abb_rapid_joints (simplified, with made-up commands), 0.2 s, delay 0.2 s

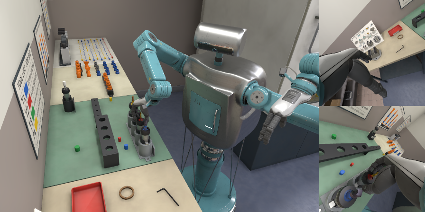R joints 135 3 -121 92 114 -100 160, 474 -97 991, 0 0 -100, 5 -100 0, 50, tips 15 15 124, 24 80 125, 6 79 125. L joints 38 90 32 120 102 -109 32, 339 411 1181, 0 0 -100, -100 0 0, 96, tips 15 12 123, 21 -106 124, 4 -106 125. Torso joints 234. Base. Camera 980 618 1604, -56 -65 -52, -77 63 4
T_ROB_R: MoveAbsJ [135.0,2.8,-121.1,91.8,113.9,-99.9,160.1], v10, fine, tool0;
T_ROB_R: g_MoveTo 50.0;
T_ROB_R: Set_thumb [14.6,14.6,124.2];
T_ROB_R: Set_index [24.4,79.7,125.3];
T_ROB_R: Set_middle [6.1,79.5,124.9];
T_ROB_L: MoveAbsJ [37.9,90.3,32.1,120.1,101.7,-108.7,32.1], v10, fine, tool0;
T_ROB_L: g_MoveTo 96.0;
T_ROB_L: Set_thumb [15.1,12.0,123.1];
T_ROB_L: Set_index [21.2,-105.7,124.2];
T_ROB_L: Set_middle [4.1,-106.2,125.3];
Set_torso [233.9];
Set_base [0.0,0.0,0.0];

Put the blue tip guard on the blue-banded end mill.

T_ROB_R: MoveAbsJ [139.2,2.6,-119.7,85.3,117.1,-105.5,154.9], v200, fine, tool0;
T_ROB_R: g_MoveTo 49.4;
T_ROB_R: Set_thumb [15.2,14.4,124.2];
T_ROB_R: Set_index [23.4,78.7,124.9];
T_ROB_R: Set_middle [6.1,80.1,124.8];
T_ROB_L: MoveAbsJ [37.9,90.2,32.0,120.2,101.6,-108.7,32.1], v10, fine, tool0;
Set_torso [234.8];
